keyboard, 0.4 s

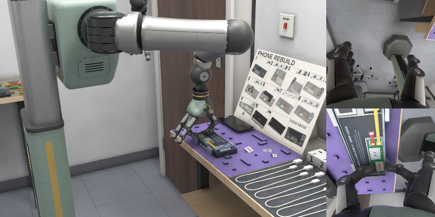R 112 601 1358, -1 100 0, -92 -1 -39, 20, tips 0 -20 129, 23 97 134, 0 17 130, -23 97 134. L -112 377 1776, 0 100 0, 40 0 -92, 126, tips 0 76 145, 23 -74 147, 0 -74 147, -23 -74 147. Base. Camera 632, -2 34 94, 100 4 0

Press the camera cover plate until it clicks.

R> r10 s1 x1 thumb 0 1 0 index 0 5 -4 ring 0 5 -4
